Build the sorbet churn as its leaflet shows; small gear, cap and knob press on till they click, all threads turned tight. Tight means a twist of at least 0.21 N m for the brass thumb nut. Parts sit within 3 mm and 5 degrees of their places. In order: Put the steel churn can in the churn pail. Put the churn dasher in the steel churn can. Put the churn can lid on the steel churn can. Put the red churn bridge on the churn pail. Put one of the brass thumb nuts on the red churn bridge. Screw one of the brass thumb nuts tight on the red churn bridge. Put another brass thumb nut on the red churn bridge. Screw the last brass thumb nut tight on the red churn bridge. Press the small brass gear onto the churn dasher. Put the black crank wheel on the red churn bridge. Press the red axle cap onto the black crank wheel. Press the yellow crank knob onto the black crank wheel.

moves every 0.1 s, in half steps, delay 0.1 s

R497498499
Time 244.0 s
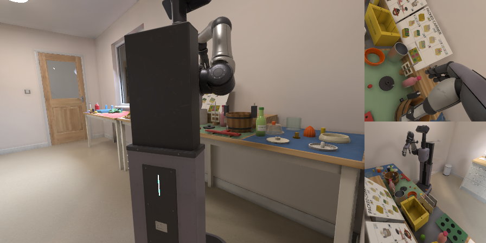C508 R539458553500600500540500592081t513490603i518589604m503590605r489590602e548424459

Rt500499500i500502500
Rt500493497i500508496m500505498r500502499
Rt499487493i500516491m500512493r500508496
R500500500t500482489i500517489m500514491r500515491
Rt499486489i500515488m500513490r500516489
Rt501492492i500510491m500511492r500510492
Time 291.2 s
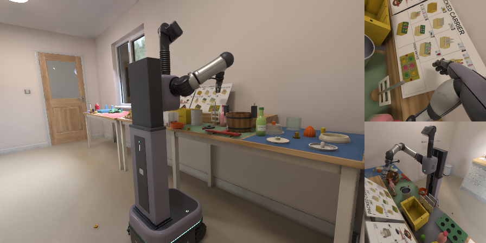C508 R573496610500600500514500599081t513469589i518610590m503611591r490611588e565448513

hold
hold
hold
hold
R477510507500490500500
R454524514500480500500
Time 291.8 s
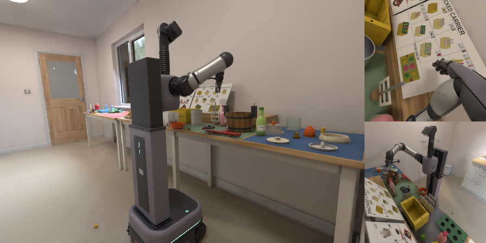C508 R573496610500600500514500599081t513469589i518610590m503611591r490611588e566449513

R424542526500466500500
R403552532500456500500
R388560537500448500500
R382566539500444500500
R378568540500442500500e506540565
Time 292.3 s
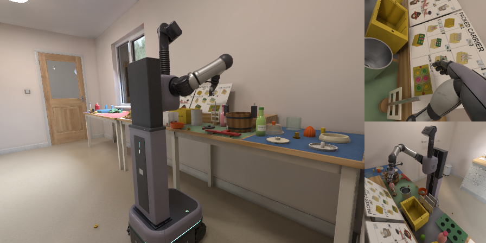C508 R559504615500600500490500599081t513469589i518610590m503611591r490611588e566452520

R378568540500442500500e503546570
R382566539500446500500e500548573
R392562536500450500500
R414558527501460502500
R439554519501472502500
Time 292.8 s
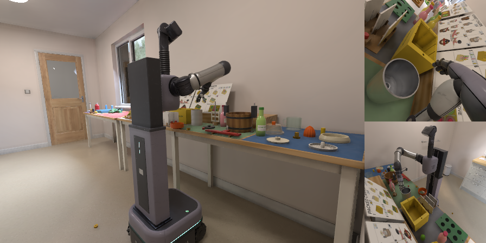C508 R537517622501600499455501589081t513469589i518610590m503611591r490611588e566460533

R466538511
R483522505
hold
R496502499
hold
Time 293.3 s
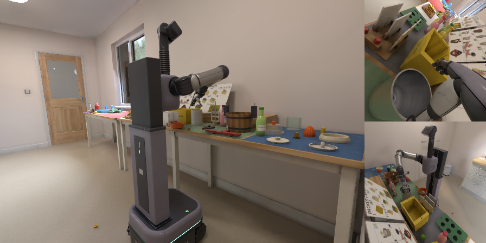C508 R531523624500600500447500585081t513469589i518610590m503611591r490611588e566463537

hold
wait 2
R498518501
R498538501502498499500
R498552501
R498552501
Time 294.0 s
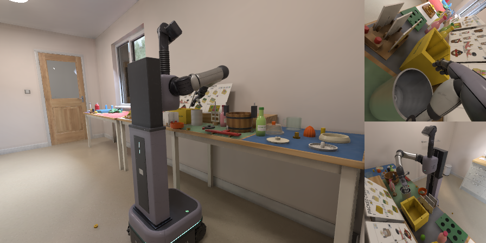C508 R531526624500600500447500585081t513469589i518610590m503611591r490611588e566465537

R497538499
hold
hold
Rt500503503i500496503m500496503r500495504
Rt500505505i500495504m500495504r500494505
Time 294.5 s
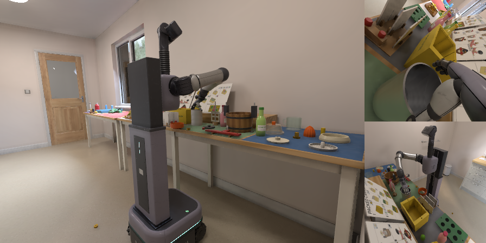C508 R531532624500600501446499584081t513469589i518610590m503611591r490611588e566466538

Ri500495504m500495504r500494504
Ri500495504m500495504r500494504
Ri500495504m500495504r500494504
Rt500501501i500495504m500495504
Rt500502502i500495504m500495504r499495503
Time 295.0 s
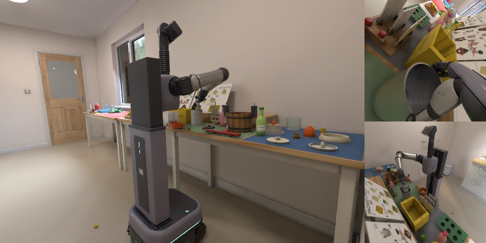C508 R531532624500600500446499584081t513474594i518603596m503603597r490602595e566466538

Rt500503502m500495503r499495503
Rt500504503i500499500m500494503r500495503
Rt500504503m500494503r500496503
Rt500504502m500499500r500496503
Rt500505503r500495503
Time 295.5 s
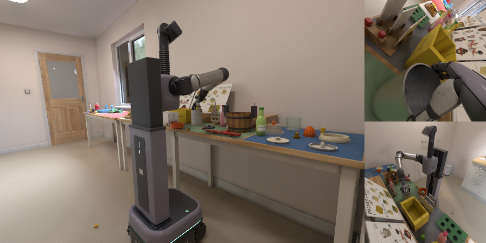C508 R531532624500600501446499584081t513479598i518600598m504596602r489595600e566466538

Rt500504502r500494502
Rt500504502r500499500
Rt500504502
Rt500505501i500497501m500499500r500501499
Rt500520504i500489504m500494501r500499500
R498500501t501534504i499482506m500489502r501496501
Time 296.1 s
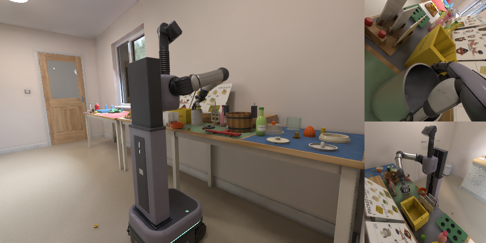C508 R531532624500600501446499584081t513485601i518599598m504597601r489593601e566466538

Rt501536503i499482506m500487503r501493502
Ri499482505r501493502
Rm500487502
Rt500535502
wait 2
R498488501
R498476501
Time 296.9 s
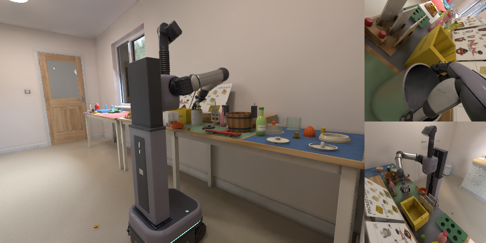C508 R531532624500600501446499584081t513489602i518595600m503595602r489592601e566467538

R498464501
R498458501
R497464499t498534501m501486502r501492502
hold
hold
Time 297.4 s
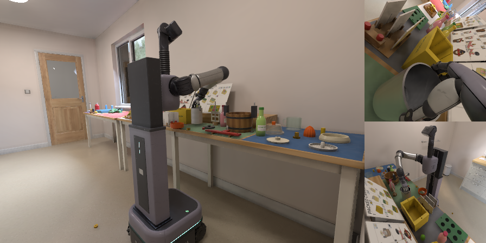C508 R531527624500600500446500584081t515491603i518596599m503596601r489593601e566464537

Rt496533501
hold
hold
R498466501e499494496
R498434501t495533501r502491502e497482490
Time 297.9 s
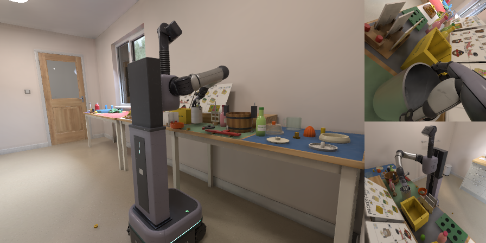C508 R531526624500600500446500584081t514491603i518597599m503596601r488593601e566464537

R497402499e495468485
R500386494e494462481
R508382487
R519384475
R537392457
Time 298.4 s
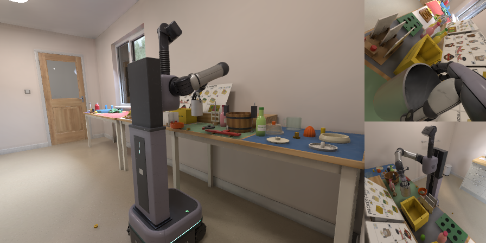C508 R532506623500600500446500584081t513490603i518596599m503596601r489593600e565457533

R553400442
R569414424
R580426414t496532501m502484502r502490503e521500412
R585438409497500499500e520508410
R588442406
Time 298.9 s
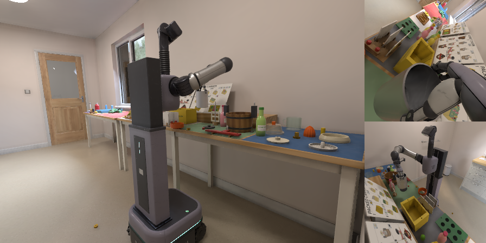C508 R545491610500600501447499584081t512490603i518596599m504596601r489593600e568455518

R587444404
R587444404
R587446404t498531501i498482505r502488503
R588446406
R588446406
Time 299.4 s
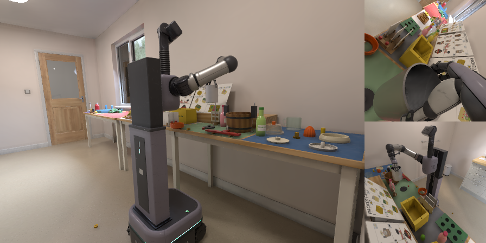C508 R563481591500600500447500585081t512490603i518596599m504596601r489593601e569456503

R588444406e496510447
R588444406e496512455
R588444406
R588446406
R588446406499500498500
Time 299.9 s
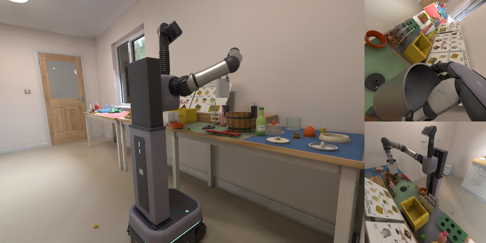C508 R580471574500600500446500584081t512490603i518596599m504596601r489593601e569458494

R590452405
R588464406
R582494414
R569530426
R548568447t498530502m500484503
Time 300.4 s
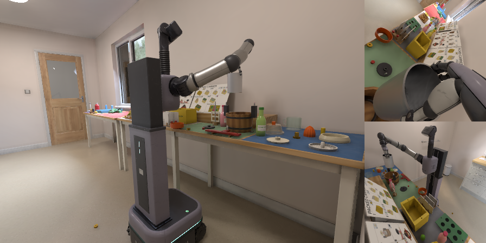C508 R595466558501600500446500584081t512490603i518596599m504596601r489593601e568457491

R530594468
R512608484e504554459
R505612494
R499604498
R498590501
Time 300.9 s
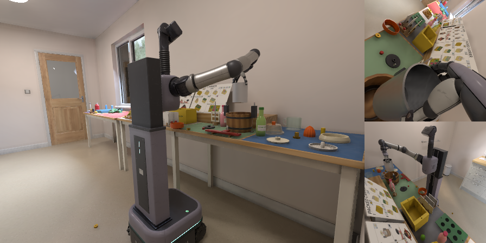C508 R601484552501600500446501584081t513490602i518596599m504596602r489592601e569465485

R496562499
hold
hold
hold
hold
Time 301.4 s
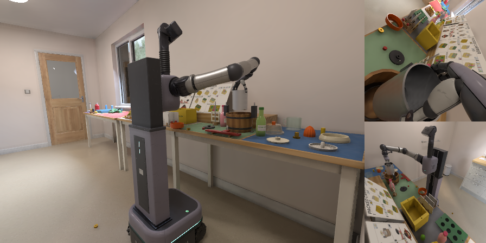C508 R601495552501600500447501584081t513490602i518596599m503596602r489592601e568470481

hold
R496516501501500502500
R494536502501500504500
R494558502t499530502i497483505
R496570501
R496578499
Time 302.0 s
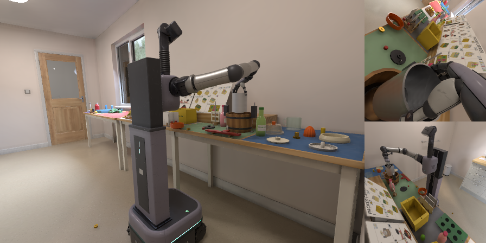C508 R600501552499600500446500584081t513490603i518596599m503596602r489592601e568472480

R496582501
R496582501502500499500
R498578501
R498566501t496530502m502485502r502490503
R497552499
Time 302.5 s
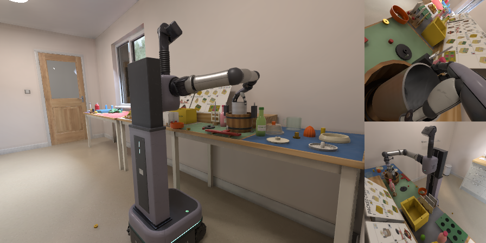C508 R600516552499600501446499584081t514490603i517596599m503596602r489592601e568476478

R497544499
R496538499r502493502
R496538501
R496536501
R498526501
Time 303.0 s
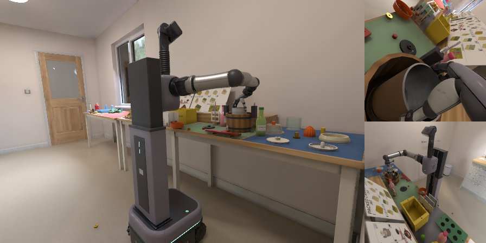C508 R600526552499600501447499584081t513490603i517596599m504596602r489592601e568478478

Rt496529501r502492502
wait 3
R498502501t497514502i499491503m501492502r501495501
Rt500499500i500499500m500499500r500499500
Rt500498499i500501499m500501499r500501499
Rt500497498i500502498m500502498r500503499
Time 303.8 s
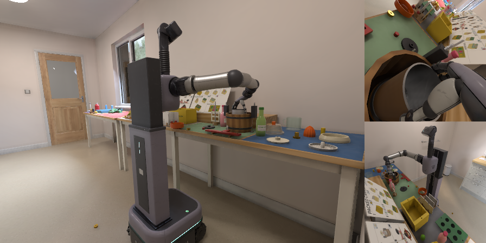C508 R600528552500600500446499584081t513489603i518597599m503597602r489593601e568479478

Rt498497498i500503498m500503497r500504498
Rt499493496i500509494m500508494r500511492
Rt501485491i500510493m500510492r501514490
Rt500487491m500508494r501511492
Rt500492494i500503498m500504497r501505496
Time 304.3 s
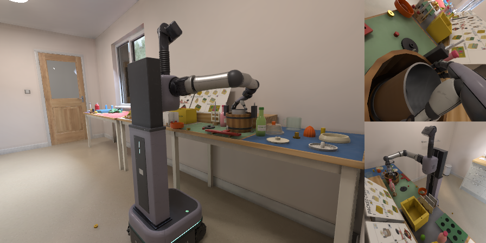C508 R600529552499600501446499584081t513476596i518608591m503606594r489607592e568479478

Rt499497497i500499501
R498484501i500499501
R498456501t500499499
R498426501
R498402501497500499500e498484501
